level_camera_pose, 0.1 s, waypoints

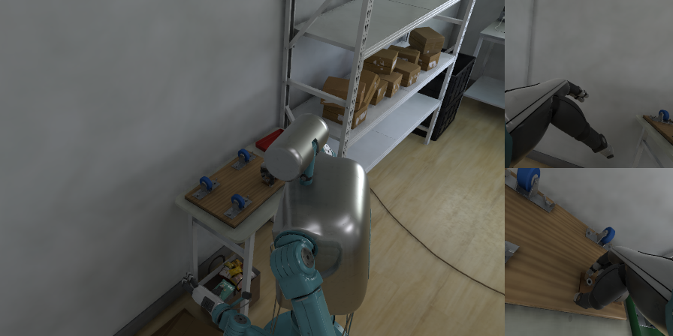R 75 1267 1475, 0 100 0, -51 0 86, 26, tips 15 19 124, 15 76 125, 6 44 74. L -152 1154 835, -12 47 88, 91 40 -9, 96, tips 15 12 123, 21 -106 124, 4 -106 125. Base. Camera 1316, 0 63 78, 100 0 0
R519817619500600500449500586026t500500500i500500500m500500500 L462788459488547588591540491096t500500500i500500500m500500500 B500500500

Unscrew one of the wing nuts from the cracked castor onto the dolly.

R519817621500600500449500586014t500509499i501490499m501500497 B500499500
